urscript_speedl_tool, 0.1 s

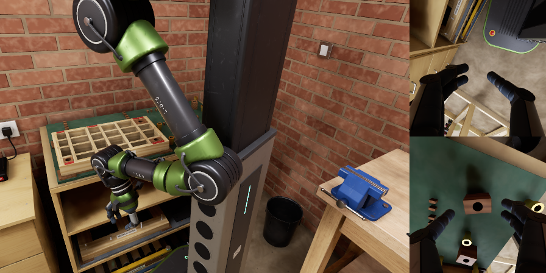R 91 580 1291, 0 100 0, 83 0 -56, 82, tips 0 -50 145, 12 49 147, -12 49 146. L -223 678 604, -18 98 10, 85 21 -49, 32, tips 0 25 145, 12 -24 146, -12 -24 146. Base. Camera 1513, 3 49 87, 100 -7 0

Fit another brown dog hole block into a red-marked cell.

speedl(in_tool([-0.001, 0.002, 0.048, 0.00, 0.00, 0.00]), a=5) # right
rq_move(108) # right
set_thumb([0.000, 0.031, 0.000]) # right
set_index([0.000, -0.027, 0.000]) # right
set_middle([0.000, -0.027, 0.000]) # right
speedl(in_tool([0.000, 0.000, 0.000, 0.00, 0.00, 0.00]), a=5) # left
rq_move(190) # left
set_thumb([0.000, 0.000, 0.000]) # left
set_index([0.000, 0.000, 0.000]) # left
set_middle([0.000, 0.000, 0.000]) # left
set_base([0.000, 0.000, 0.00])
